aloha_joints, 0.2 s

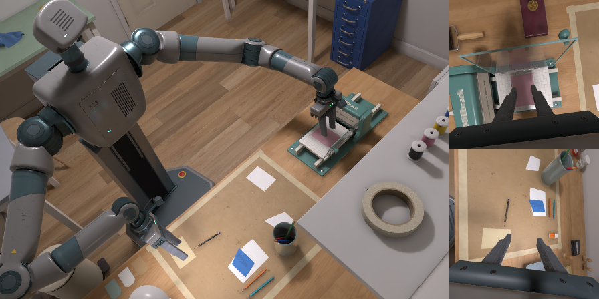R joints 69 55 -94 136 -141 75 16, 520 -214 137, 46 11 -88, 85 -34 40, 70. L joints 51 49 -42 72 -119 89 -1, 694 508 113, 14 -3 -99, -19 -98 0, 39. Torso joints 757. Base. Camera 1054 -315 1276, -46 37 -81, 78 60 -17
[0.894, 0.852, -0.728, 1.251, -2.070, 1.550, -0.011, 0.31, 1.205, 0.953, -1.637, 2.368, -2.458, 1.315, 0.285, 0.54, 0.757, 0.000, 0.000, 0.000]

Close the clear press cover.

[0.994, 0.809, -0.740, 1.289, -2.069, 1.681, 0.061, 0.30, 1.206, 0.954, -1.637, 2.367, -2.457, 1.314, 0.284, 0.54, 0.757, 0.000, 0.000, 0.000]
